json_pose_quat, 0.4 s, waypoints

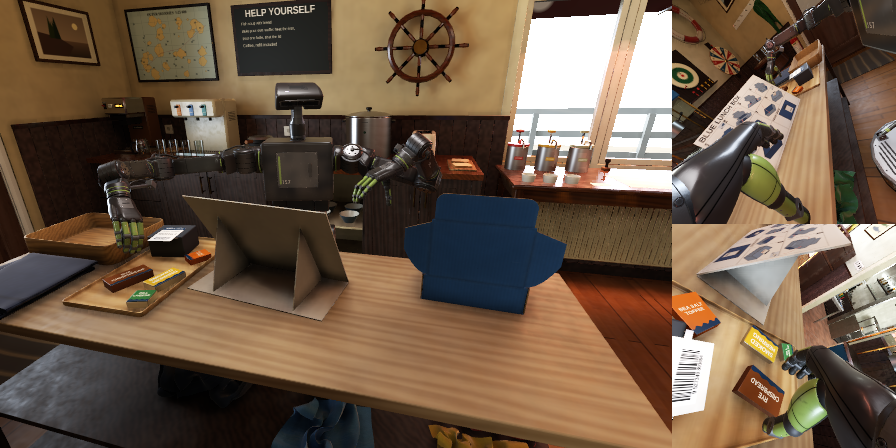R 537 -454 109, 20 -18 -96, 63 77 -1, 74, tips 15 2 125, 21 91 125, 4 92 125, -12 92 122, -28 93 108. L 393 270 190, 5 -20 -98, -24 95 -20, 96, tips 15 12 123, 21 -106 124, 4 -107 125, -13 -107 121, -28 -104 102. Base. Camera 1453 154 518, -93 0 -36, 0 100 -1
{"right": {"position": [0.537, -0.454, 0.109], "rotation": [0.127, 0.334, 0.933, -0.049], "gripper": 0.074, "thumb": [0.015, 0.002, 0.125], "index": [0.021, 0.091, 0.125], "middle": [0.004, 0.092, 0.125], "ring": [-0.012, 0.092, 0.122], "little": [-0.028, 0.093, 0.108]}, "left": {"position": [0.393, 0.270, 0.190], "rotation": [0.014, -0.122, 0.987, -0.101], "gripper": 0.096, "thumb": [0.015, 0.012, 0.123], "index": [0.021, -0.106, 0.124], "middle": [0.004, -0.107, 0.125], "ring": [-0.013, -0.107, 0.121], "little": [-0.028, -0.104, 0.102]}, "base": [0.000, 0.000, 0.000]}

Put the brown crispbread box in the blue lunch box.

{"right": {"position": [0.562, -0.459, 0.096], "rotation": [0.123, 0.322, 0.938, -0.045], "ring": [-0.012, 0.091, 0.122], "little": [-0.028, 0.094, 0.108]}, "left": {"rotation": [0.013, -0.122, 0.987, -0.101], "thumb": [0.015, 0.013, 0.123]}}
